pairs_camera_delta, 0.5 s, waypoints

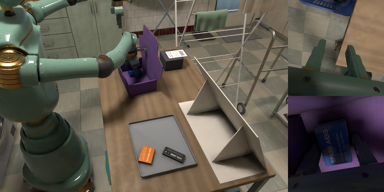R -54 -139 1196, 11 70 70, 35 63 -69, 57. L -155 -449 1293, 0 73 68, 26 66 -71, 38. Base. Camera 726, 0 -74 -68

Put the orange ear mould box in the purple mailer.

R: position x=-1 y=-42 z=-47 rotation rx=-0.1 ry=+0.5 rz=+0.2 | L: rotation rx=+0.0 ry=-0.2 rz=+0.2 | base forward=+0 left=+0 turn_left=+0.0
